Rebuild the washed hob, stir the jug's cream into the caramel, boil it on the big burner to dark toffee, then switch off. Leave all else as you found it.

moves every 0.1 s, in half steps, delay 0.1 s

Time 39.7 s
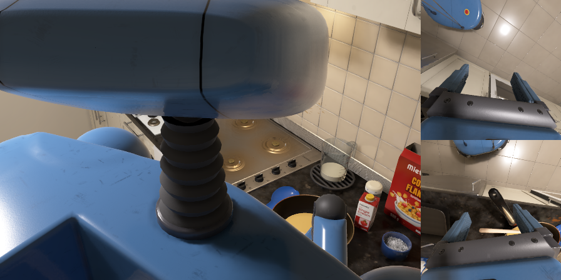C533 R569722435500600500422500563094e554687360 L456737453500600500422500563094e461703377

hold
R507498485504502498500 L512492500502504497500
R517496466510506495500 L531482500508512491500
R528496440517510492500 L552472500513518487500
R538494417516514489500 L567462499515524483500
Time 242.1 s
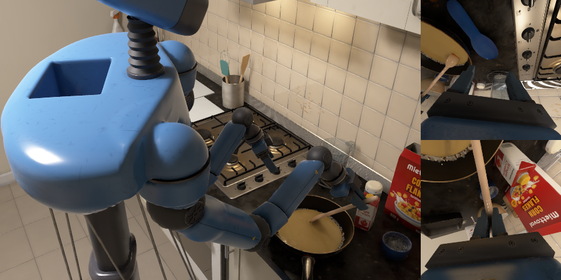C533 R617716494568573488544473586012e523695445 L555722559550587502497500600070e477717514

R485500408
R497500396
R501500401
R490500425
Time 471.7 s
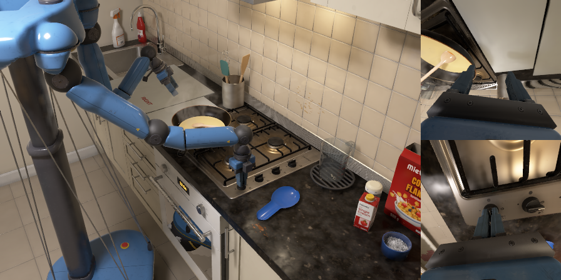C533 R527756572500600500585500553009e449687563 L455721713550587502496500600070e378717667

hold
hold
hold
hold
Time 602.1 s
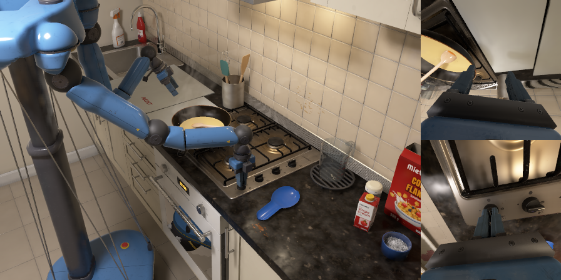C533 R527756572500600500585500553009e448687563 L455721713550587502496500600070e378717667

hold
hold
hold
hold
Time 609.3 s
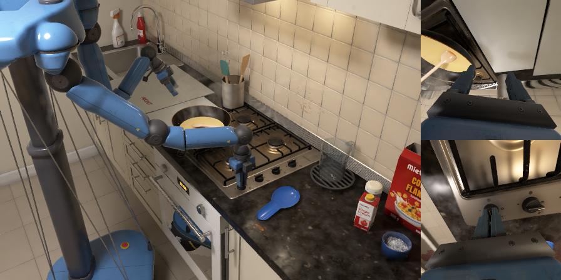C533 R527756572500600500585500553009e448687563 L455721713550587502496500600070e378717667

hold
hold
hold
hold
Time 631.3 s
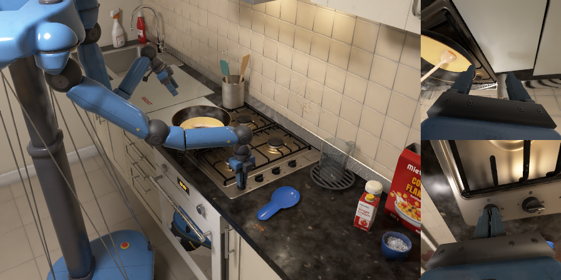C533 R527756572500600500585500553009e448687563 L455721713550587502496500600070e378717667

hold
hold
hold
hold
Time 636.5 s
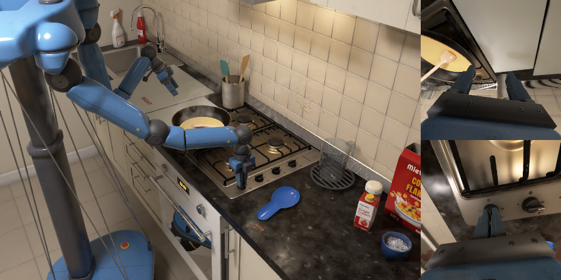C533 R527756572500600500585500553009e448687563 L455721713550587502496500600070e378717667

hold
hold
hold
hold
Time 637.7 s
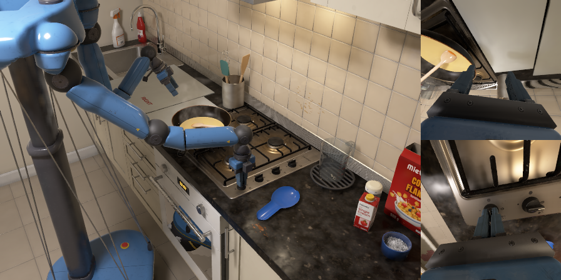C533 R527756572500600500585500553009e448687563 L455721713550587502496500600070e378717667

hold
hold
hold
hold
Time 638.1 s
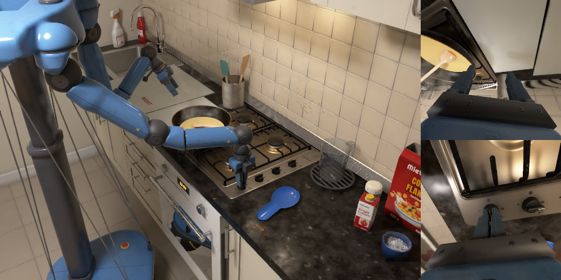C533 R527756572500600500585500553009e448687563 L455721713550587502496500600070e378717667

hold
hold
hold
hold
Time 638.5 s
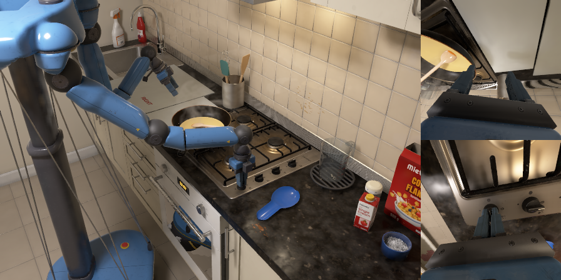C533 R527756572500600500585500553009e448687563 L455721713550587502496500600070e378717667

hold
hold
hold
hold
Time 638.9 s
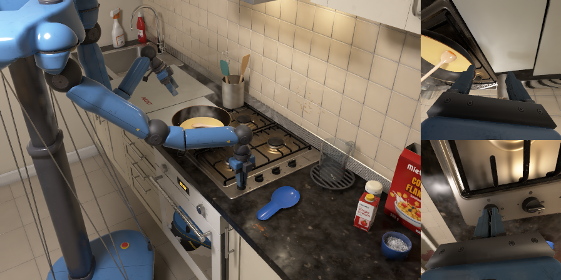C533 R527756572500600500585500553009e448687563 L455721713550587502496500600070e378717667

hold
hold
hold
hold
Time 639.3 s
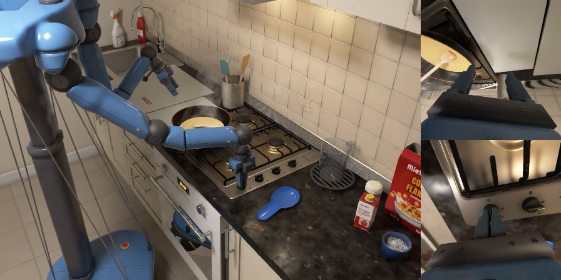C533 R527756572500600500585500553009e448687563 L455721713550587502496500600070e378717667

hold
hold
hold
hold
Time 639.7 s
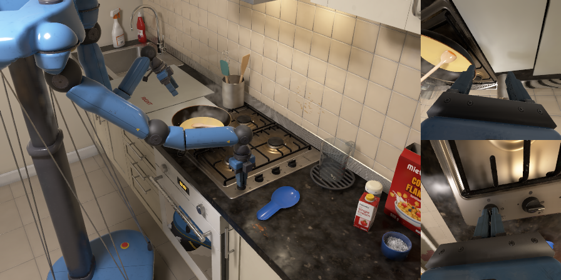C533 R527756572500600500585500553009e448687563 L455721713550587502496500600070e378717667

hold
hold
hold
hold
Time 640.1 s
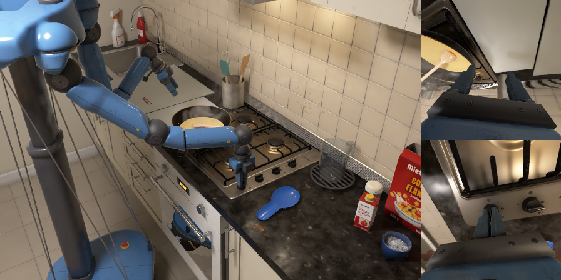C533 R527756572500600500585500553009e448687563 L455721713550587502496500600070e378717667

hold
hold
hold
hold
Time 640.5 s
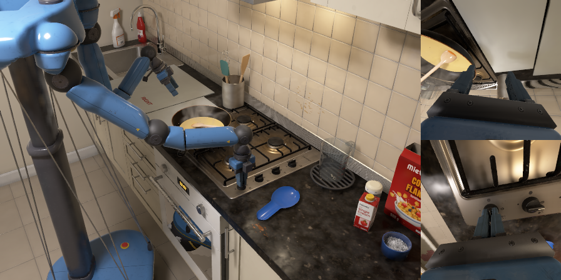C533 R527756572500600500585500553009e448687563 L455721713550587502496500600070e378717667

hold
hold
hold
hold
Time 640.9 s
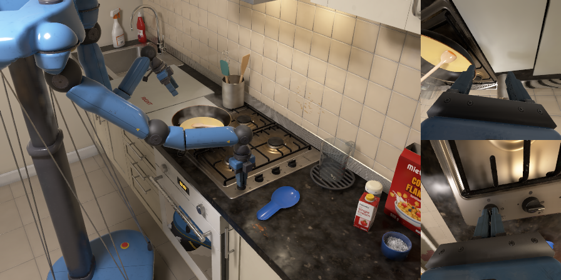C533 R527756572500600500585500553009e448687563 L455721713550587502496500600070e378717667

hold
hold
hold
hold
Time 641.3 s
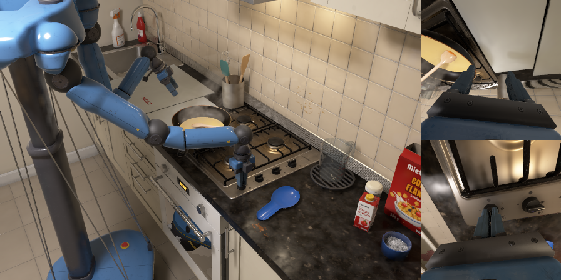C533 R527756572500600500585500553009e448687563 L455721713550587502496500600070e378717667

hold
hold
hold
hold
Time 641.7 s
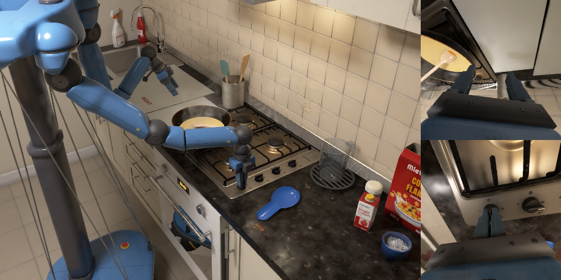C533 R527756572500600500585500553009e448687563 L455721713550587502496500600070e378717667

hold
hold
hold
hold
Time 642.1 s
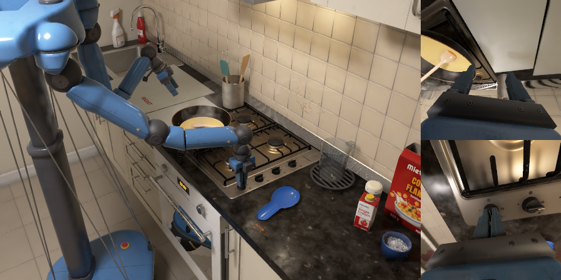C533 R527756572500600500585500553009e448687563 L455721713550587502496500600070e378717667

hold
hold
hold
hold
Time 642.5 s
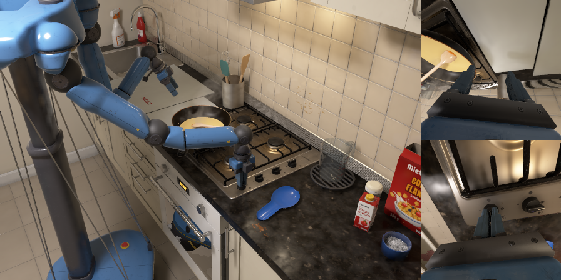C533 R527756572500600500585500553009e448687563 L455721713550587502496500600070e378717667

hold
hold
hold
hold
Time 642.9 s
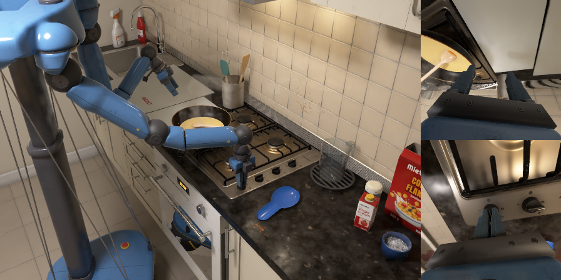C533 R527756572500600500585500553009e448687563 L455721713550587502496500600070e378717667

hold
hold
hold
hold
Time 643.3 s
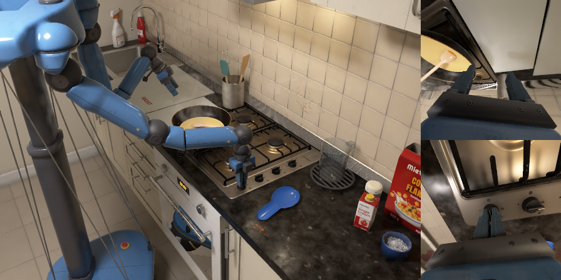C533 R527756572500600500585500553009e448687563 L455721713550587502496500600070e378717667

hold
hold
hold
hold
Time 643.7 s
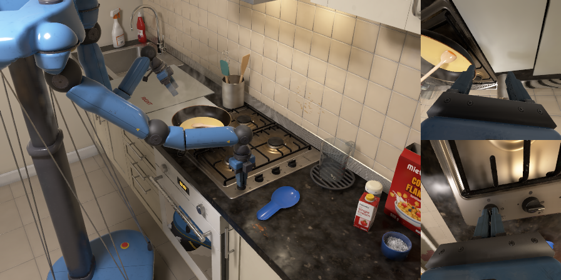C533 R527756572500600500585500553009e448687563 L455721713550587502496500600070e378717667

hold
hold
hold
hold
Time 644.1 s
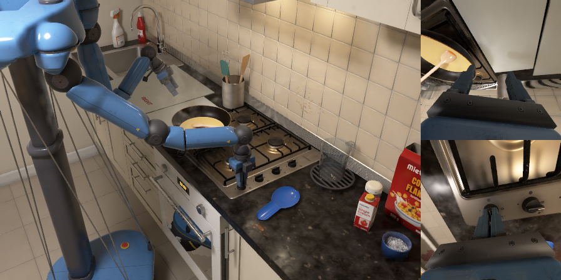C533 R527756572500600500585500553009e448687563 L455721713550587502496500600070e378717667

hold
hold
hold
hold
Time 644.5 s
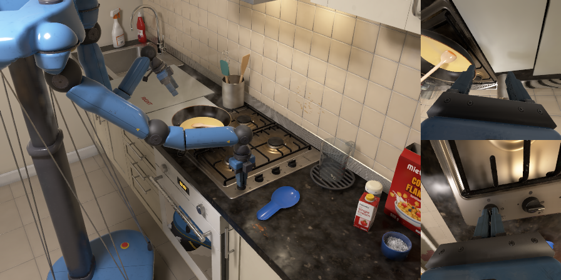C533 R527756572500600500585500553009e448687563 L455721713550587502496500600070e378717667

hold
hold
hold
hold
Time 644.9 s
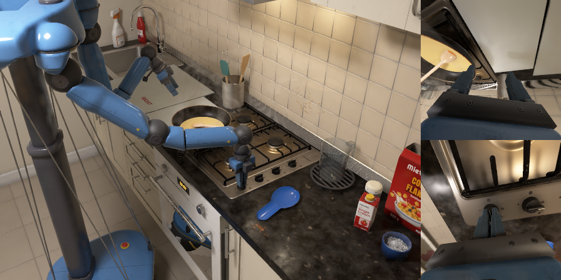C533 R527756572500600500585500553009e448687563 L455721713550587502496500600070e378717667

hold
hold
hold
hold
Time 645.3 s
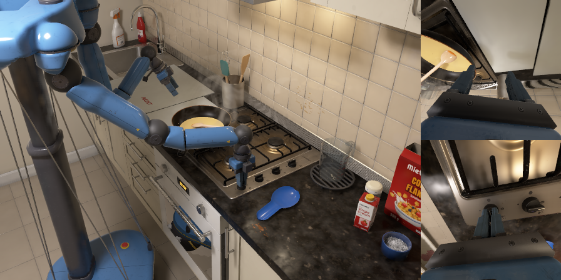C533 R527756572500600500585500553009e448687563 L455721713550587502496500600070e378717667

hold
hold
hold
hold
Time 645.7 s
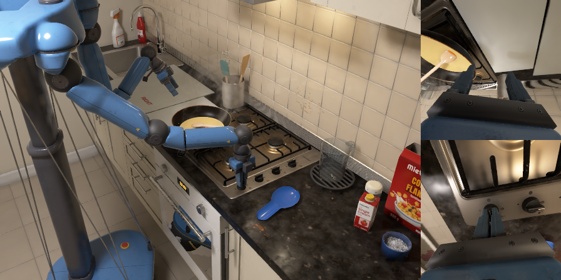C533 R527756572500600500585500553009e448687563 L455721713550587502496500600070e378717667

hold
hold
hold
hold
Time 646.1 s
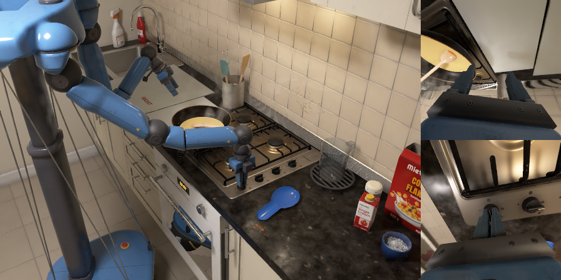C533 R527756572500600500585500553009e448687563 L455721713550587502496500600070e378717667

hold
hold
hold
hold
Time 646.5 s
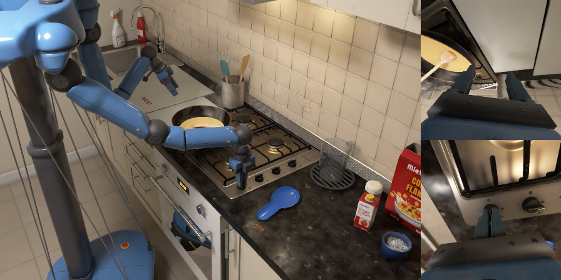C533 R527756572500600500585500553009e448687563 L455721713550587502496500600070e378717667

hold
hold
hold
hold
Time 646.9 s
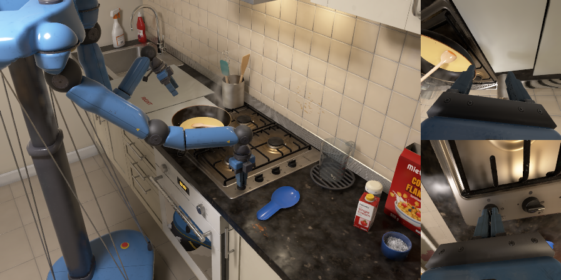C533 R527756572500600500585500553009e448687563 L455721713550587502496500600070e378717667

hold
hold
hold
hold
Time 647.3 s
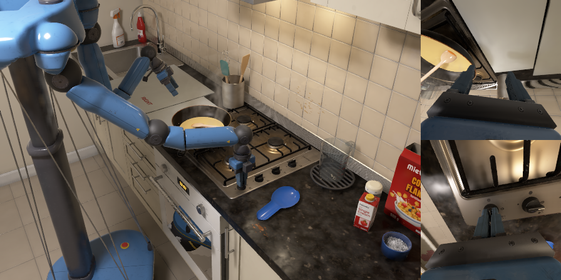C533 R527756572500600500585500553009e448687563 L455721713550587502496500600070e378717667

hold
hold
hold
hold
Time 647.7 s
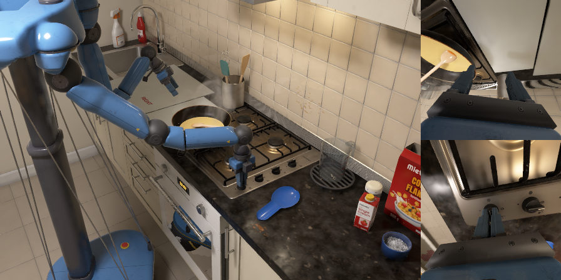C533 R527756572500600500585500553009e448687563 L455721713550587502496500600070e378717667

hold
hold
hold
hold
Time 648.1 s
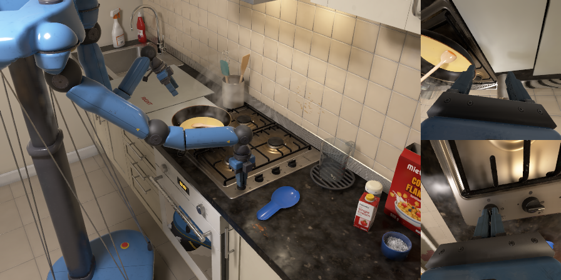C533 R527756572500600500585500553009e448687563 L455721713550587502496500600070e378717667

hold
hold
hold
hold
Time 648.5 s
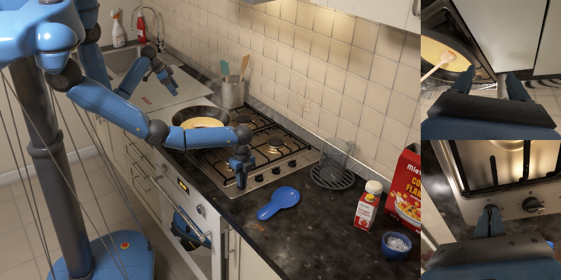C533 R527756572500600500585500553009e448687563 L455721713550587502496500600070e378717667

hold
hold
hold
hold
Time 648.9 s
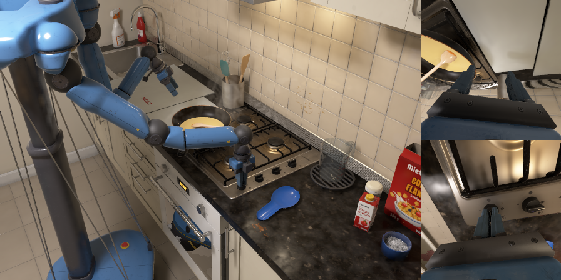C533 R527756572500600500585500553009e448687563 L455721713550587502496500600070e378717667

hold
hold
hold
hold
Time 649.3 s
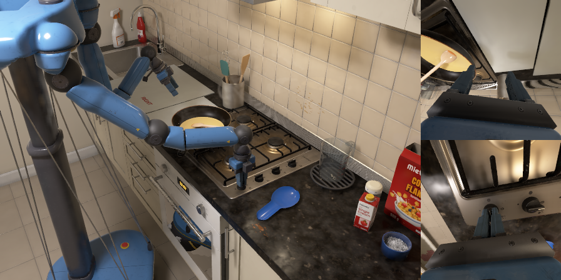C533 R527756572500600500585500553009e448687563 L455721713550587502496500600070e378717667

hold
hold
hold
hold
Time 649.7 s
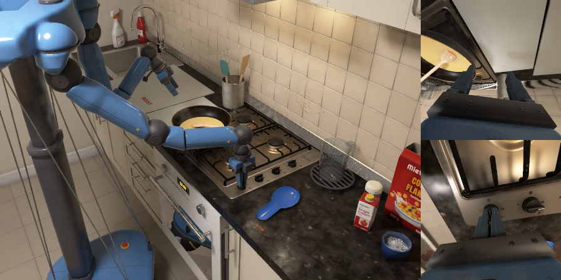C533 R527756572500600500585500553009e448687563 L455721713550587502496500600070e378717667

hold
hold
hold
hold
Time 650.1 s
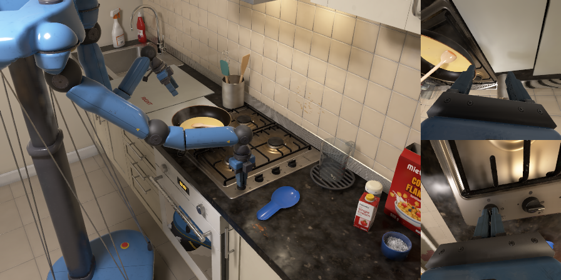C533 R527756572500600500585500553009e448687563 L455721713550587502496500600070e378717667

hold
hold
hold
hold
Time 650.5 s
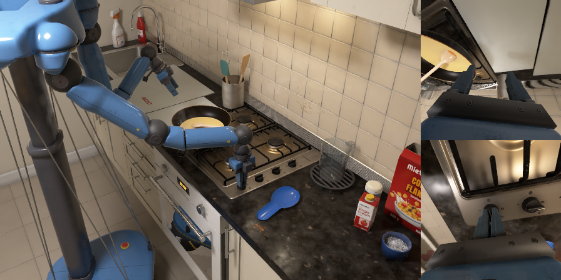C533 R527756572500600500585500553009e448687563 L455721713550587502496500600070e378717667

hold
hold
hold
hold
